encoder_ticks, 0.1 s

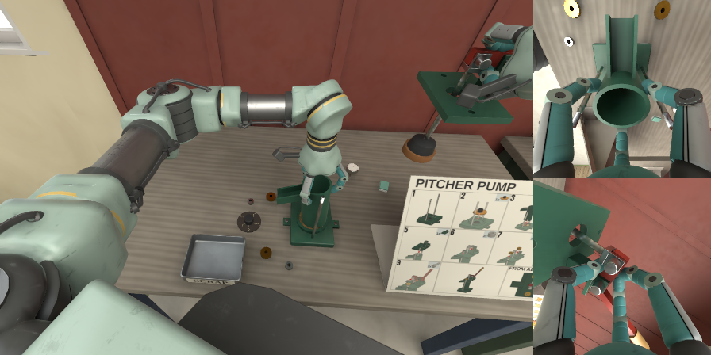R joints 77 33 -48 125 64 -100 82, 608 -94 516, 92 32 -24, 22 8 97, 13, tips 0 -33 148, 3 -2 143, -7 -2 143. L joints 79 28 -84 95 -134 106 84, 528 105 166, 3 -6 -100, 61 79 -3, 64, tips 0 39 146, 35 -20 146, -36 -21 146. Torso joints 459. Base. Head 26 48. Camera 104 34 672, 60 29 -75, 44 -90 0
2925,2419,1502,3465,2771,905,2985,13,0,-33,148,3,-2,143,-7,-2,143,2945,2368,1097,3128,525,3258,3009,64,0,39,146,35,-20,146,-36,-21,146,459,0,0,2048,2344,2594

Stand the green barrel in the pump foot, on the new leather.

2931,2420,1504,3469,2778,898,2990,26,0,5,128,-27,-15,113,23,-13,116,2942,2370,1097,3129,522,3256,3010,50,0,9,134,-3,1,127,3,2,126,459,0,0,2048,2344,2594
